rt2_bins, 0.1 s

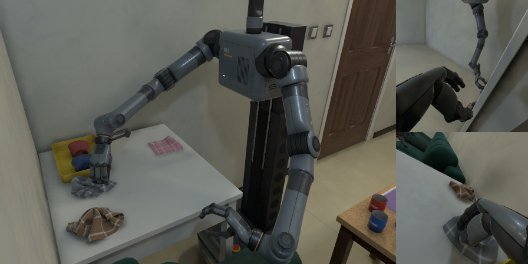R 705 -36 806, 7 10 -99, 54 84 12, 10, tips 17 33 124, 25 60 124, 6 60 125, -14 60 121. L 483 364 806, 65 -65 -40, 1 53 -85, 52, tips 17 -12 124, 27 -81 125, 6 -81 125, -16 -81 121. Base. Camera 861 925 1477, -46 -76 -46, -86 51 0

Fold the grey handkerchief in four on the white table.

0 128 128 126 128 128 128 227 128 128 128 128 128 128 128 128 128 128 128 128 128 128 128 128 128 128 116 128 128 128 128 128 128 128 128 128 128 128 128 128 128 128
